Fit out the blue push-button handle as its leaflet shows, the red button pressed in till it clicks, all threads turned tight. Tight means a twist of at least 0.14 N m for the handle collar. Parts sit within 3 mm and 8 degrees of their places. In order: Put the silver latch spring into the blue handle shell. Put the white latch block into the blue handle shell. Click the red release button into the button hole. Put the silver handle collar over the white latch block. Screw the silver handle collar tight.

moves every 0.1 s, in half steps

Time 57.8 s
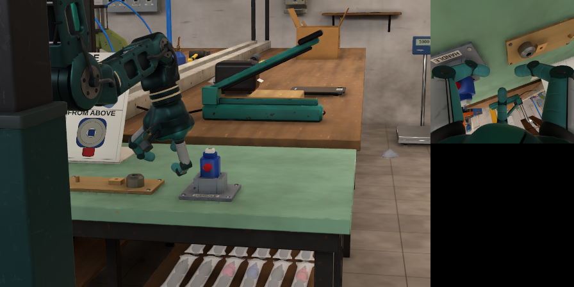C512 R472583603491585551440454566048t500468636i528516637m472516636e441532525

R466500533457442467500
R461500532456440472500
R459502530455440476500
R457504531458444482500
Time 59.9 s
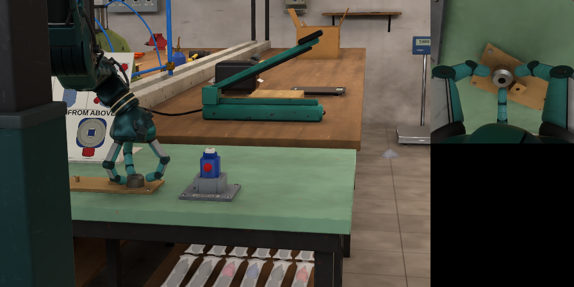C512 R454597613500600500402500521048t500468636i528516637m472516636e435522553

hold
R500500500500500500500
Rt500502500i498499500m502499500
R500500500t500505500i496498500m504497500
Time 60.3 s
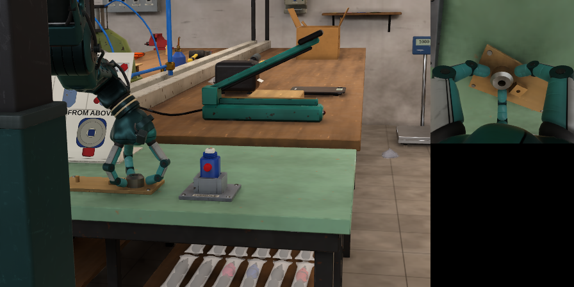C512 R454598613500600500402500521046t500469636i527516636m473516636e435522553

Rt500504500i496497500
Rt500503500i496497500m504498500
Rt500505500i496497500m504498500
Ri496497500m504498500
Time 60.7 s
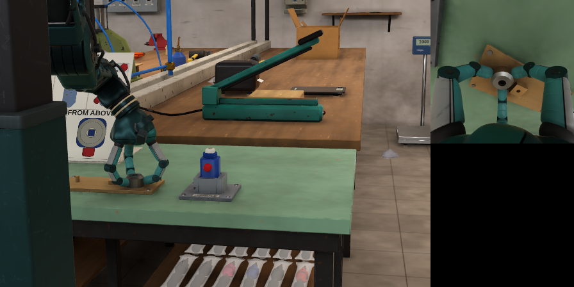C512 R454598613500600500402500521036t500474637i523513637m477513637e435522553

Rt500499500i499500500m501500500
Rt500501499i496498498m504498498
Rt500504497i493496495m507496495
Rt500506496i491495494m509495494
Rm508495495
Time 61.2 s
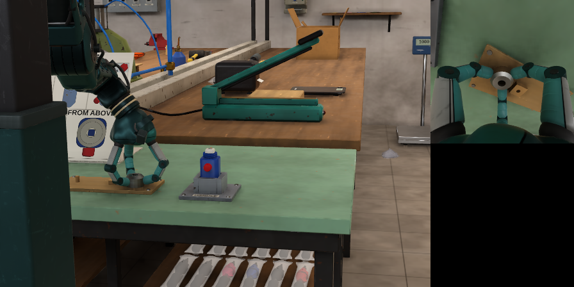C512 R454598613500600500402500521034t500474636i521512636m478512635e435522553

Ri492496496
Rt500505498
hold
hold
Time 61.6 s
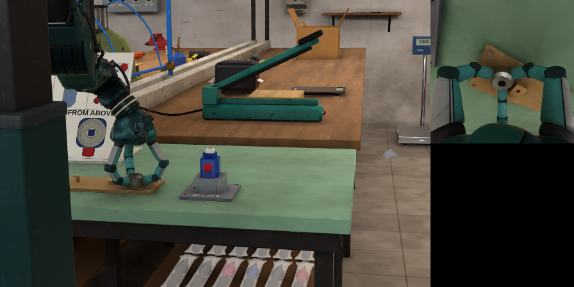C512 R454598613500600500402500521034t500474635i521512635m478512635e435522553

R500494500
R500482500e500482500
R500464500e500464500
R500454500e500454500
